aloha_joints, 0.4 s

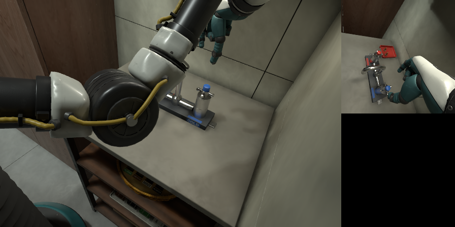R joints 61 39 74 59 -109 -38, 555 -443 262, 0 0 -100, 75 66 0, 40, tips 16 8 124, 15 84 125, 6 44 74, -10 40 66, -21 39 60. Torso joints 353. Base. Camera 73 -540 500, 68 23 -70, 43 -90 11
[1.058, 0.685, 1.292, 1.033, -1.902, -0.671, 0.42, 0.016, 0.008, 0.124, 0.015, 0.084, 0.125, 0.006, 0.044, 0.074, -0.010, 0.040, 0.066, -0.021, 0.039, 0.060, 0.353, 0.000, 0.000, 0.000]

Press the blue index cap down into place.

[0.996, 0.720, 1.358, 1.093, -1.889, -0.630, 0.42, 0.016, 0.008, 0.125, 0.015, 0.084, 0.125, 0.006, 0.044, 0.074, -0.010, 0.041, 0.065, -0.021, 0.039, 0.060, 0.353, 0.000, 0.000, 0.000]
